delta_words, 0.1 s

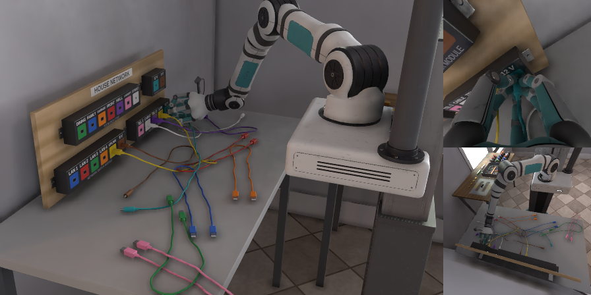R -168 646 1722, -91 34 24, 33 94 -9, 6, tips 0 -15 144, 12 1 145, 4 8 143, -6 7 142, -9 -3 146. Base. Camera 707, 1 41 91, 100 -3 0

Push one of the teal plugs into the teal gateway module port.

R left 4 away 1 open 17t500526480i461508463m480470467r520474470l539513460 B500500500
